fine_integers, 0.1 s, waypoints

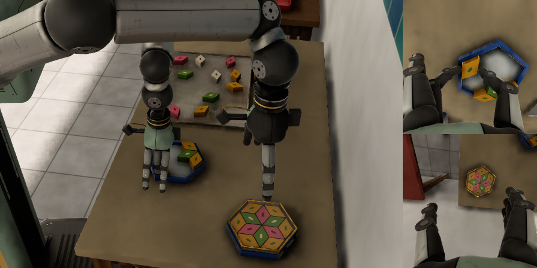R 630 -342 1091, 0 0 -100, 0 100 0, 126, tips 0 -75 145, 23 74 147, 0 74 147, -23 74 147. L 410 -84 840, 0 -2 -100, 19 98 -2, 32, tips 0 26 145, 23 -88 141, 0 -24 146, -23 -93 138. Base. Camera 489 -1002 1741, 2 76 -65, 100 -3 0
63014,-34166,109139,-8,-31396,-4,12610,0,-7532,14508,2303,7364,14674,0,7364,14674,-2303,7364,14674,41017,-8388,84021,-3001,-31256,271,3156,0,2552,14509,2303,-8796,14057,0,-2375,14649,-2303,-9263,13751,0,0,0

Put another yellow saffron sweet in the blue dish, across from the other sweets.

63005,-34184,109149,-9,-31407,12,12610,0,-7528,14510,2303,7360,14675,0,7360,14675,-2303,7360,14675,41028,-8117,85880,-3247,-31244,259,4848,0,3435,14509,2303,-9696,13407,0,-3300,14650,-2303,-9813,13301,-66,-24,1
